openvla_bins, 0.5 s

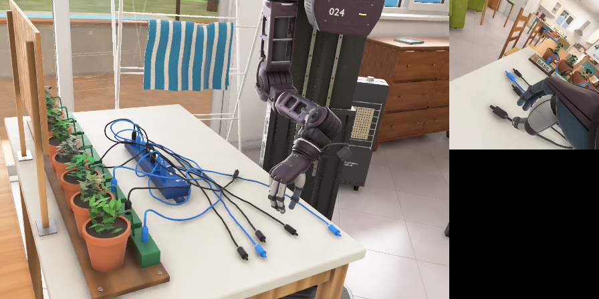R 136 125 953, -7 96 28, -82 10 -56, 19, tips 13 23 104, 20 55 105, 6 55 105, -8 34 56, -18 33 50. Base. Camera 536, 9 -91 -40

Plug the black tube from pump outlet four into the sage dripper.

137 154 122 127 124 126 60 128 128 128 128 128 128 128 128 128 128 128 128 128 128 128 128 128 128
